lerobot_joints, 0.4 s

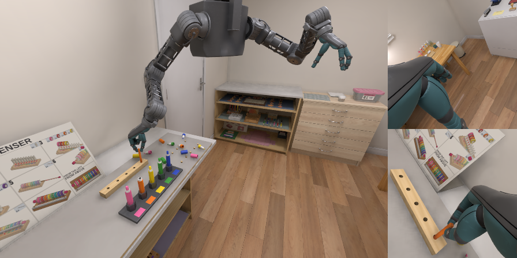R joints -42 23 28 104 0 -83 108, 133 -617 112, 1 0 -100, -50 -86 0, 0, tips 15 36 124, 16 56 126, 6 44 70, -10 40 62. L joints 50 39 -42 118 38 -98 49, 543 168 477, 0 0 -100, -100 0 0, 96, tips 15 12 123, 21 -106 124, 4 -106 125, -13 -107 122. Torso joints 727. Base. Camera 893 -798 570, -75 50 -43, 56 83 -1
{"right_j1.pos": -41.9, "right_j2.pos": 22.9, "right_j3.pos": 28.5, "right_j4.pos": 104.3, "right_j5.pos": 0.0, "right_j6.pos": -83.3, "right_j7.pos": 107.7, "right_grip.pos": 0, "right_thumb_x.pos": 15.4, "right_thumb_y.pos": 36.1, "right_thumb_z.pos": 124.3, "right_index_x.pos": 16.2, "right_index_y.pos": 56.2, "right_index_z.pos": 125.8, "right_middle_x.pos": 6.4, "right_middle_y.pos": 43.8, "right_middle_z.pos": 70.0, "right_ring_x.pos": -9.8, "right_ring_y.pos": 40.4, "right_ring_z.pos": 62.2, "left_j1.pos": 49.9, "left_j2.pos": 39.2, "left_j3.pos": -41.9, "left_j4.pos": 117.5, "left_j5.pos": 37.8, "left_j6.pos": -97.6, "left_j7.pos": 49.3, "left_grip.pos": 100, "left_thumb_x.pos": 15.1, "left_thumb_y.pos": 12.0, "left_thumb_z.pos": 123.1, "left_index_x.pos": 21.1, "left_index_y.pos": -105.7, "left_index_z.pos": 124.2, "left_middle_x.pos": 4.0, "left_middle_y.pos": -106.2, "left_middle_z.pos": 125.3, "left_ring_x.pos": -12.5, "left_ring_y.pos": -106.9, "left_ring_z.pos": 121.5, "t1.pos": 727.2, "forward.pos": 0.0, "left.pos": 0.0, "turn_left.pos": 0.0}

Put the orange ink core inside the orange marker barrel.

{"right_j1.pos": -39.2, "right_j2.pos": 30.2, "right_j3.pos": 30.9, "right_j4.pos": 109.0, "right_j5.pos": 5.2, "right_j6.pos": -90.1, "right_j7.pos": 101.3, "right_grip.pos": 1, "right_thumb_x.pos": 15.4, "right_thumb_y.pos": 42.2, "right_thumb_z.pos": 122.4, "right_index_x.pos": 17.3, "right_index_y.pos": 50.3, "right_index_z.pos": 123.8, "right_middle_x.pos": 6.4, "right_middle_y.pos": 43.8, "right_middle_z.pos": 67.7, "right_ring_x.pos": -9.8, "right_ring_y.pos": 41.5, "right_ring_z.pos": 60.2, "left_j1.pos": 49.9, "left_j2.pos": 39.2, "left_j3.pos": -41.9, "left_j4.pos": 117.5, "left_j5.pos": 37.9, "left_j6.pos": -97.7, "left_j7.pos": 49.3, "left_grip.pos": 100, "left_thumb_x.pos": 15.1, "left_thumb_y.pos": 12.0, "left_thumb_z.pos": 123.1, "left_index_x.pos": 21.1, "left_index_y.pos": -105.7, "left_index_z.pos": 124.2, "left_middle_x.pos": 4.0, "left_middle_y.pos": -106.2, "left_middle_z.pos": 125.3, "left_ring_x.pos": -12.5, "left_ring_y.pos": -106.9, "left_ring_z.pos": 121.5, "t1.pos": 726.9, "forward.pos": 0.1, "left.pos": -0.1, "turn_left.pos": 0.0}
